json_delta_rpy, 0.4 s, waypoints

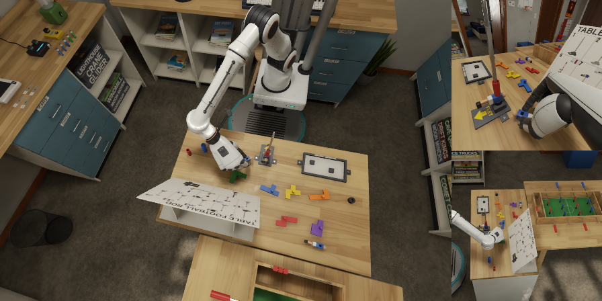R 599 -73 60, -25 40 -88, 80 60 5, 3, tips 21 49 176, 23 82 177, 9 63 89, -14 60 80, -31 59 72. Base. Camera 947 -27 958, -38 -15 -91, -23 97 -6

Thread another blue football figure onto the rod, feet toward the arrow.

{"arm": {"position": {"x": 18.3, "y": 24.4, "z": 12.9}, "rotation": {"roll": 1.0, "pitch": -1.0, "yaw": -18.0}, "grip": 0.00, "thumb": {"thumb_x": 2.2, "thumb_y": 14.2, "thumb_z": -4.0}, "index": {"index_x": 1.2, "index_y": -11.7, "index_z": -4.2}, "middle": {"middle_x": 0.0, "middle_y": 1.0, "middle_z": 0.0}, "ring": {"ring_x": -0.2, "ring_y": 0.4, "ring_z": -0.5}, "little": {"little_x": 0.8, "little_y": -0.4, "little_z": 0.9}}}
